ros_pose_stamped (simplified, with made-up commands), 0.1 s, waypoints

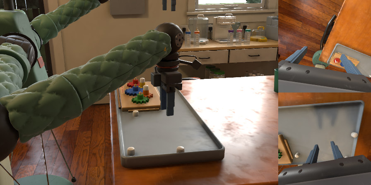R 534 -563 103, 0 1 -100, 1 -100 -1, 40. L 786 88 367, 0 0 -100, 0 -100 0, 110. Camera 253 -1308 420, 24 92 -32, 96 -26 -3
right_pose: {position: {x: 0.5337, y: -0.5629, z: 0.1030}, orientation: {x: -1.000, y: -0.004, z: 0.000, w: 0.005}}
right_gripper: {position: 0.0398}
left_pose: {position: {x: 0.7858, y: 0.0877, z: 0.3672}, orientation: {x: -1.000, y: 0.000, z: 0.001, w: 0.001}}
left_gripper: {position: 0.1100}

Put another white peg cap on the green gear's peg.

right_pose: {position: {x: 0.5298, y: -0.6167, z: 0.0895}, orientation: {x: -1.000, y: -0.006, z: -0.002, w: 0.000}}
left_pose: {position: {x: 0.7862, y: 0.0875, z: 0.3670}, orientation: {x: -1.000, y: 0.000, z: 0.000, w: 0.001}}
